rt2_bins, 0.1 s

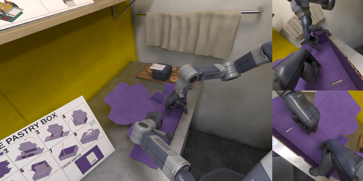R 437 -62 42, -35 -3 -94, 93 10 -35, 50, tips 17 2 124, 15 91 125, 6 44 74, -10 40 66, -21 39 59. L 499 33 13, 3 -34 -94, -8 94 -34, 0, tips 21 -44 80, 17 -51 125, 6 -43 75, -10 -40 66, -23 -38 60. Base. Camera 295 493 640, 45 -65 -61, -87 -49 -12

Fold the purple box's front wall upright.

0 130 129 127 128 139 124 128 128 128 128 128 128 128 128 128 128 128 128 128 128 128 128 128 128 128 128 128 128 255 128 128 128 128 128 128 128 128 128 128 128 128 128 128 128 128 128 128
